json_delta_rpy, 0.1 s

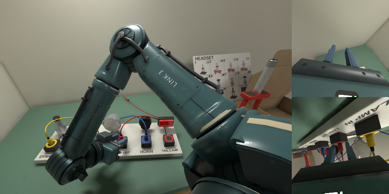R 394 -207 66, 29 -80 -52, 94 34 0, 31. L 484 139 298, 76 48 -43, 53 -85 0, 31. Base. Head -43 32. Camera 95 -61 453, 62 -58 -53, -68 -73 0

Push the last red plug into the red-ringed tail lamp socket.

{"right": {"position": {"x": -1.5, "y": 4.2, "z": 2.1}}}
